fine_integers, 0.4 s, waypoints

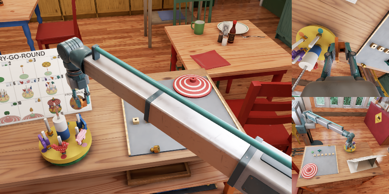R 643 -729 1006, 0 0 -100, -92 -39 0, 24. Base. Camera 526 73 1649, -13 -77 -63, -98 18 -1
64349,-72880,100629,26127,-17402,-46,2370,0,0,0

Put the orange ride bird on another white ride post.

73987,-71846,103557,19364,-24776,36,1391,-22,-1,-1
